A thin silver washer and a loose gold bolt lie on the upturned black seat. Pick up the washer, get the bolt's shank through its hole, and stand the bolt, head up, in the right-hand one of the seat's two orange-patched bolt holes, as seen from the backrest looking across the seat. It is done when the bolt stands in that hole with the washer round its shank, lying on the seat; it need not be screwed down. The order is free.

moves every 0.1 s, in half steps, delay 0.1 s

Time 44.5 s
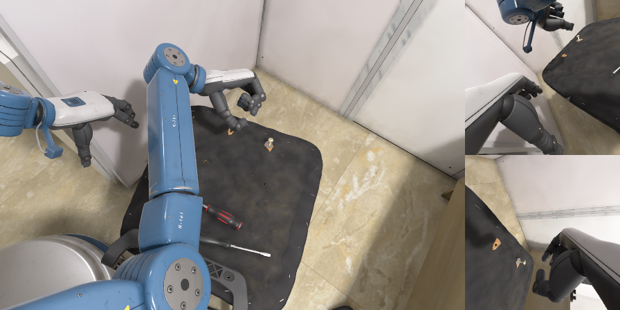C561 R517658363556571456561500579011t524544655i525590657m509562605r486557594l470555584e475613254 L419666349499600500438499421136t521516675i530351677m506351678r482350673l460353646e300608380

hold
hold
hold
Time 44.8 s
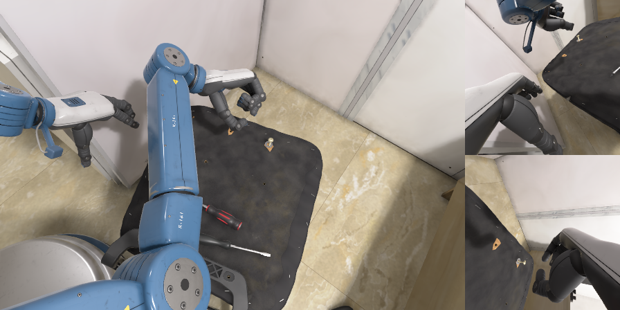C561 R517658363556571456561500579011t524544655i525590657m509562605r486557594l470555584e475613254 L419666349499600500438499421136t521516675i530351677m506351678r482350673l460353646e300608380

done
